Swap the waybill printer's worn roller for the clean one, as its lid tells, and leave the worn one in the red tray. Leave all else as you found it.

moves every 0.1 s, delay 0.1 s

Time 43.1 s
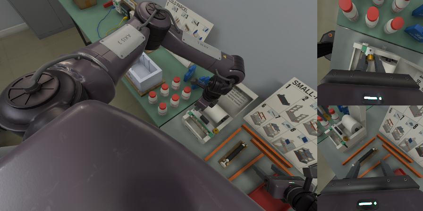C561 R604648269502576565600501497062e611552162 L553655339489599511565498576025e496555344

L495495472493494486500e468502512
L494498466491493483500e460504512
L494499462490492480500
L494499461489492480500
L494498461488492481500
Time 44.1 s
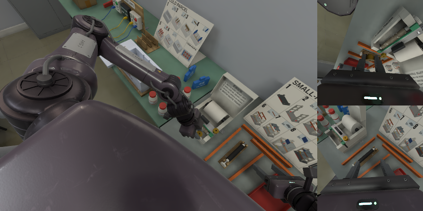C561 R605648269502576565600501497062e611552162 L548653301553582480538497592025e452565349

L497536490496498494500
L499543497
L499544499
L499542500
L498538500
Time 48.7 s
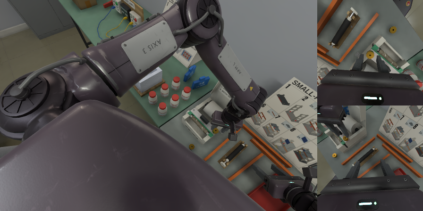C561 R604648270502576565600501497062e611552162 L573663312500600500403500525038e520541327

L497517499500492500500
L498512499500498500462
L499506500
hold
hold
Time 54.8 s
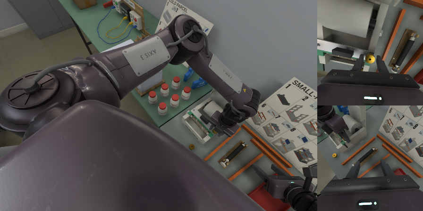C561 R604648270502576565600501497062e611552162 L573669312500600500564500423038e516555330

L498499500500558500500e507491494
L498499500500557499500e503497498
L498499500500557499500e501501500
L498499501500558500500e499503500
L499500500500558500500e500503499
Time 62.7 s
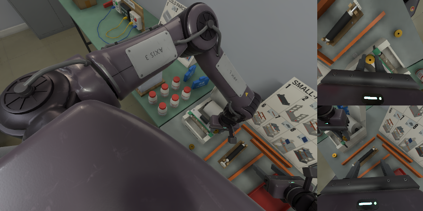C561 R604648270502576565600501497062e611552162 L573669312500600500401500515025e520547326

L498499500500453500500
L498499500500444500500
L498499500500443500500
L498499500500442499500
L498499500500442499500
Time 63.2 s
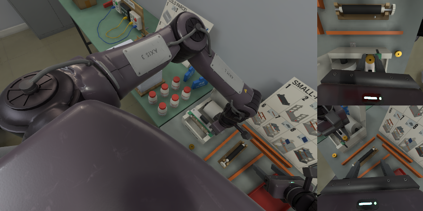C561 R604648270502576565600501497062e611552162 L573669312500600500421500438025e516554330

L498499500500443500500
L498499500500442500500
L498499500500442500500
L498499500500443500500
L498499500500442500500
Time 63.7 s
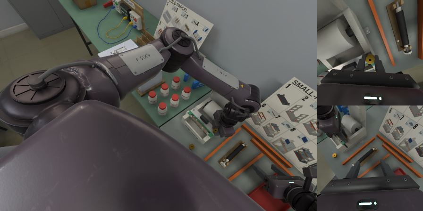C561 R604648269502576565600501497062e611552162 L573669312500600500521500402025e511565332

L498499500500442500500
L498499500500442500500
L498499500500442500500
L498499500500442500500
L498499500500443500500e499510496
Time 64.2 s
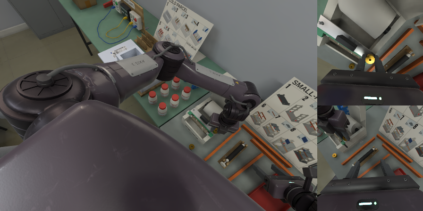C561 R604648270502576565600501497062e611552162 L573669312500600500594500466025e506574332

L498499500500443500500e501507496
L498499500500442500500e501504497
L498499500500442500500e503500498
L498499500500442500500e503500498
L498499500500442500500e503500498
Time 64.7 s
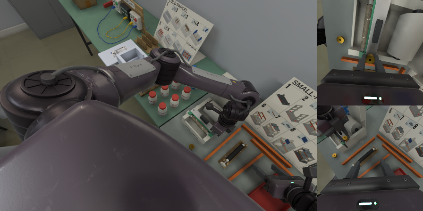C561 R604648270502576565600501497062e611552162 L573669312500600500564500577025e505577331

L499499500500442500500e504498498
L499499500500442500500e503500498
L499499500500446500513e503500498
L499499500500467500500
L498499500500489500500
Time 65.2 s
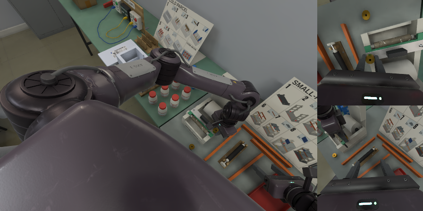C561 R604648270502576565600501497062e611552162 L573669312500600500461500592025e505577331

hold
hold
hold
hold
hold
L499499499500525500500
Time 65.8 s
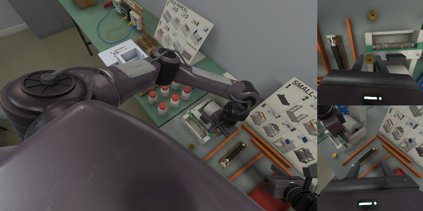C561 R604648270502576565600501497062e611552162 L573669312500600500452500588038e505578331

L499499500500550500500
L499499500500557500500e509484502
L499499500500558500500
L498499500500558500500
L498499500500558500500
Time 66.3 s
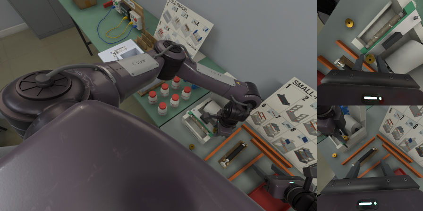C561 R604648270502576565600501497062e611552162 L573668312500600500532500595038e508571332

L499499500500557500500e509483499
L499499500500557500500
L499499499500558500500
L498499499500558500500
L498499500500558500500e511481495
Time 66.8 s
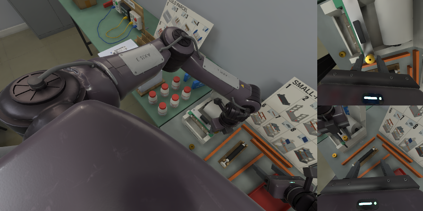C561 R604648270502576565600501497062e611552162 L573668312500600500599500513038e512563332

L499499500500558500500
L499499500500557500500
L498499500499557500500
L498499500499558500500
L498499500500558499500e508488494
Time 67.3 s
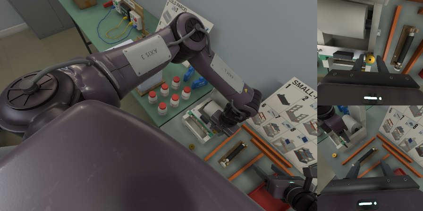C561 R604648270502576565600501497062e611552162 L573669312500600500564501423038e517553330

L499499500500557499500e503496497
L499499500500557500500e501501498
L498500500500558500500e501503499
L498500500500558500500e501503499
L499499500500558500500e501503499
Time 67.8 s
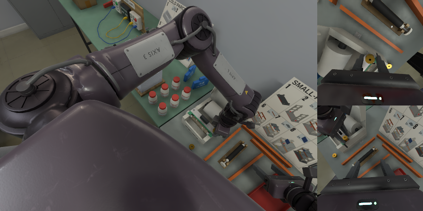C561 R604648270502576565600501497062e611552162 L573669312500600500459500409038e519550328

L499499500500558500500e502501498
L499499499500557500500e505496495
L499499500500553500462
L499499500500533500500
L498499499500511500500
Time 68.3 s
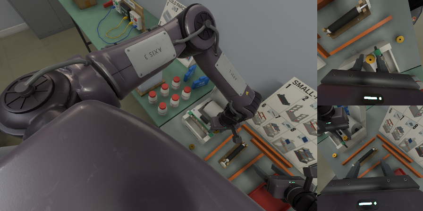C561 R604648270502576565600501497062e611552162 L573668312500600500400500496038e520547327

hold
hold
hold
hold
hold
L499499500500496499500
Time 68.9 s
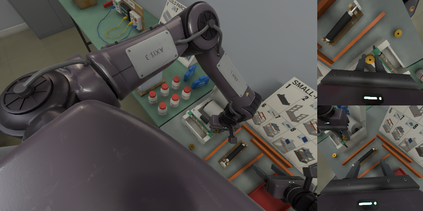C561 R604648270502576565600501497062e611552162 L573668312500600500401499515026e521546326

L499499500500476499500
L499499500500454500500
L499499500500444499500
L499499500500442499500
L498499500500442500500
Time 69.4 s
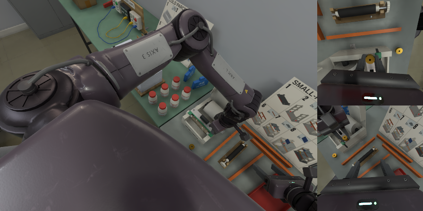C561 R604648270502576565600501497062e611552162 L573668312500600500410500457026e517552329

L498499500500442499500
L498499500500442499500
L498499500500443500500
L498499499500443500500
L498499499500442500500
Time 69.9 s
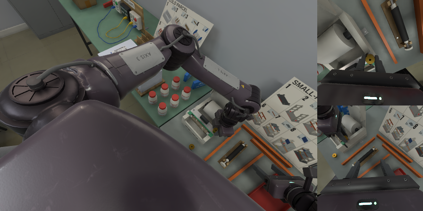C561 R604648269502576565600501497062e611552162 L573668312500600500510500401026e512562332

L498499499500442500500
L498499499500442500500
L498499499500442500500
L498499499500442500500
L498499499500442500500
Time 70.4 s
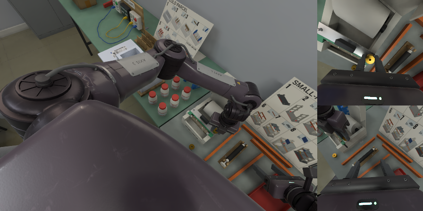C561 R604648269502576565600501497062e611552162 L573668312500600500594500466026e508572332

L499499499500443500500
L499499499500443499500e500505497
L499499499500442499500e501501499
L499499499500442500500e503500498
L499499499500442500500e502499499
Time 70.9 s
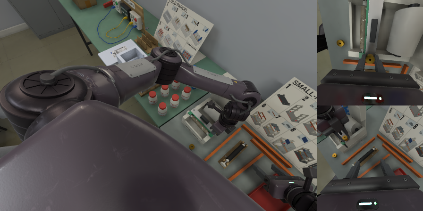C561 R604648269502576565600501497062e611552162 L573668312500600500572500569026e506577331

L499499499500442499500e501501499
L499499499500442499500e501500499
L499499499500443499500e502499499
L499499499500447500512e501499499
L499499500500467500500
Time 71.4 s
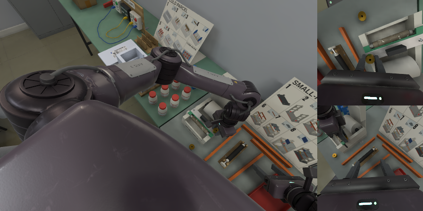C561 R604648269502576565600501497062e611552162 L573668312500600500481500598026e506577331

L499499500500488500500
hold
hold
hold
hold
hold
